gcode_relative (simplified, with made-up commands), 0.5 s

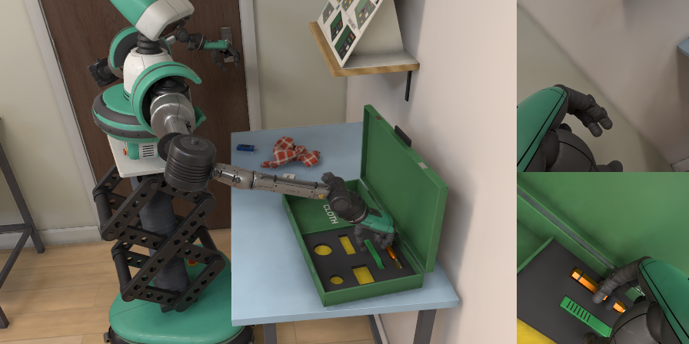R 416 -617 45, 2 1 -100, 99 -14 2, 33, tips 15 22 124, 24 70 126, 7 70 125, -10 40 66, -22 39 59. L 418 389 192, 37 -10 -92, -89 24 -38, 36, tips 15 -22 124, 24 -73 125, 6 -72 125, -10 -40 66, -21 -39 60. Base. Camera -142 -1345 855, 29 79 -54, 92 -39 -7

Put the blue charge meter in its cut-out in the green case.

T1 G91 G1 X-14.6 Y44.1 Z42.6 A0.0 B0.1 C5.9 S40.7
T1 M100 (thumb) -0.1 1.0 0.3
T2 G91 G1 X0.0 Y0.0 Z0.0 A0.0 B0.0 C0.0 S35.9
